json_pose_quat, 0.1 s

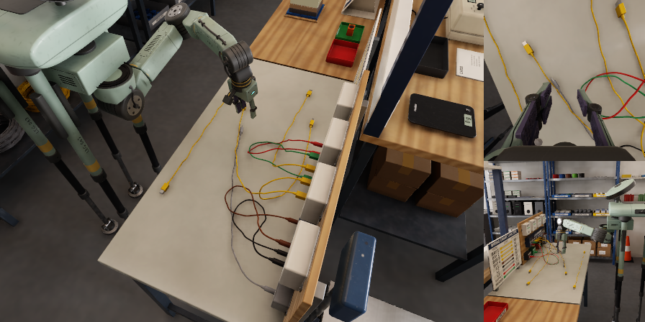R 597 190 935, 5 20 -98, 94 -33 -2, 46. Base. Camera 882 -548 1664, -23 56 -79, 92 38 0
{"arm": {"position": [0.597, 0.190, 0.935], "rotation": [0.066, -0.812, -0.575, -0.079], "gripper": 0.046}, "base": [0.000, 0.000, 0.000]}

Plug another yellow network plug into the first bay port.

{"arm": {"position": [0.573, 0.238, 0.927], "rotation": [0.072, -0.777, -0.620, -0.080]}}
